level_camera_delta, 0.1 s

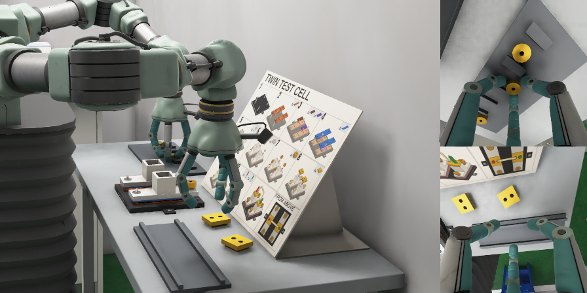R 4 435 1225, 0 100 1, -32 1 -95, 55, tips 0 -35 146, 31 17 147, -31 18 147. L -108 511 1765, 0 100 0, -3 0 -100, 31, tips 0 23 147, 20 -12 147, -20 -11 147. Base. Camera 535, 1 27 96, 100 -4 0

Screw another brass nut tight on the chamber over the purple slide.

R500500500500500500501t500500500i500500500m500500500 L500500500500500500495t500495500i496503500m505502500 B500500500
